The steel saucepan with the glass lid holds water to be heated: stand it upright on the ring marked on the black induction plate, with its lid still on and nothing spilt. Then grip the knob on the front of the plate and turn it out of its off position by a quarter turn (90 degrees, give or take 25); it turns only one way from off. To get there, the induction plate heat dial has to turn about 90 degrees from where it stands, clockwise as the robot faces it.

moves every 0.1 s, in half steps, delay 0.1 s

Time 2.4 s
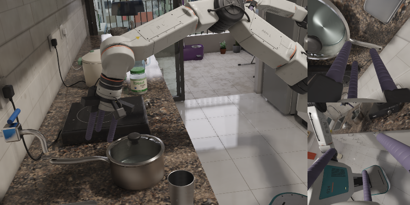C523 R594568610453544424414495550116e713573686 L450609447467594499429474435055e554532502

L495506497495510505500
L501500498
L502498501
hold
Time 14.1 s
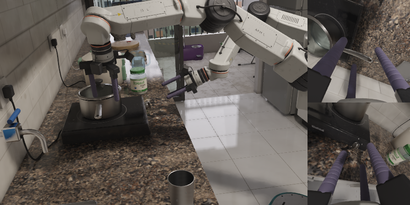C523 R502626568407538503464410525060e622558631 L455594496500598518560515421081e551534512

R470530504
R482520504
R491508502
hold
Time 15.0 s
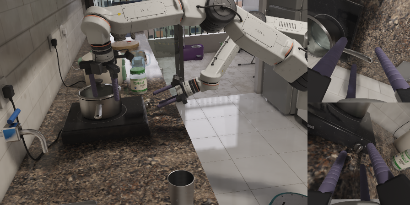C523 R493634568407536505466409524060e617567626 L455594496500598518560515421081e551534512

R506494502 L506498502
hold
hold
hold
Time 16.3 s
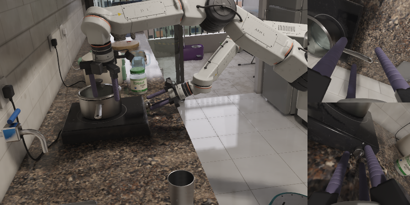C523 R484637568407536505466409523045e614573621 L455595497500598518560515421081e551533512

R489502501e497530497
R493500502e495524495
Re499516498
hold
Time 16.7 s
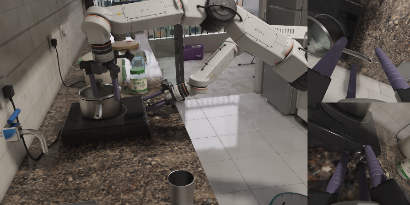C523 R481638568407536505466409523045e614578621 L455594497500598518560515421081e551533512

hold
R504498501500500500475
hold
hold
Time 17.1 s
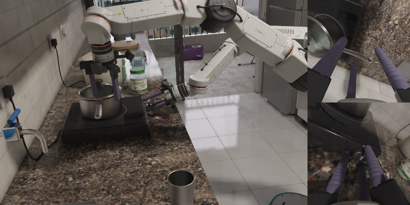C523 R481638568407536505466409523044e614579621 L455594497500598518560515421081e551534512

hold
hold
hold
R502498501488502499500
R502498499473506499500
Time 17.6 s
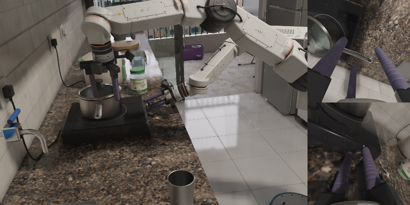C523 R481638568407536505466409523032e614579621 L455594497500598518560515421081e551534512

R502498499457510497500
R502498499443512495500
R504498499433514494500
R502498499427516495500
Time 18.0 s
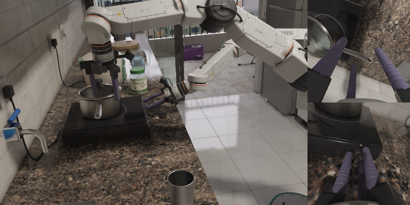C523 R481638568408540499466422552032e615584626 L455594497500598518560515421081e551534512

R502498499427518495500
R502498499427516493500
R503498497427516493500
R503498497429516493500
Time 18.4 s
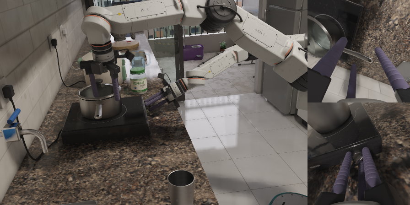C523 R481638568410542488472465589032e618598633 L455594497500598518560515421081e551534512

R502498499437514495500
R502498499445512496500
R502498499457510497500
R502498499470508496500
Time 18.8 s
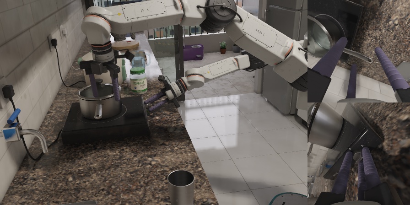C523 R481638568410538479480509598031e622612635 L455594497500598518560515421081e551534512

R502498499486504498500
hold
R502498499500500500500
hold
R502498499500500500512
hold
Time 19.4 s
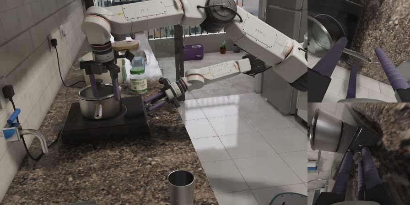C523 R481638568410536475485528595031e623616634 L455594497500598518560515421081e551534512

hold
hold
R504496501
R514494504
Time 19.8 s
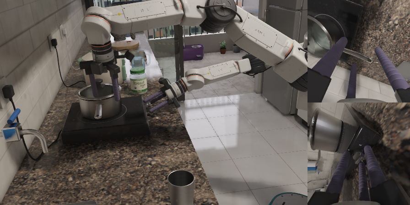C523 R481638568410536476485528595044e623616634 L455594497500598518560515421081e551534512

R525488507500500500506
R541482509
R553476512500500500509e525506538
R560470514e528506541
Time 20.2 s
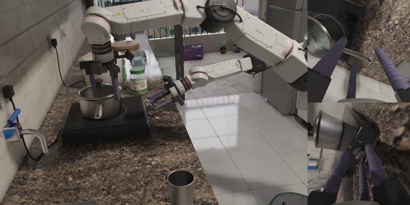C523 R487636569410536476485528595055e626616639 L455594497500598518560515421081e551534512

R562466515500500500508e529496545
R558464514
R549468511500500500503
R535476509
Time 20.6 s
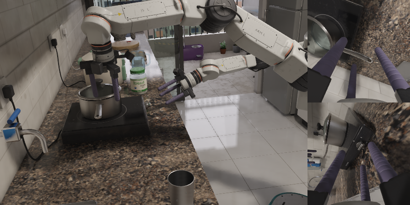C523 R500629573410536476486528595070e633616649 L455594497500598518560515421081e551534512

R523484506
hold
hold
hold
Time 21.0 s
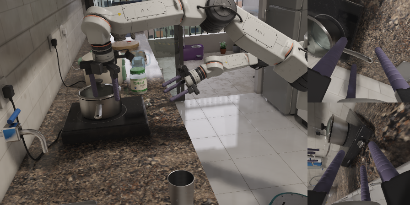C523 R504626574410536476486528595070e635615653 L455594497500598518560515421081e551534512

hold
hold
hold
hold
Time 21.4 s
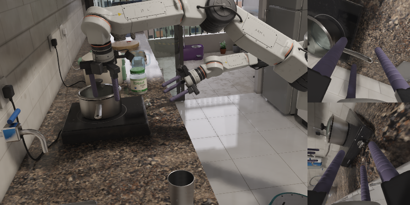C523 R504626574410536476486528595070e635615653 L455594497500598518560515421081e551534512

hold
hold
hold
hold
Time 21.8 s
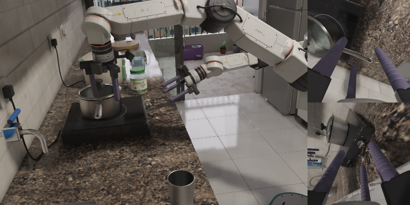C523 R504626574410536476486528595070e635615653 L455594497500598518560515421081e551534512

done
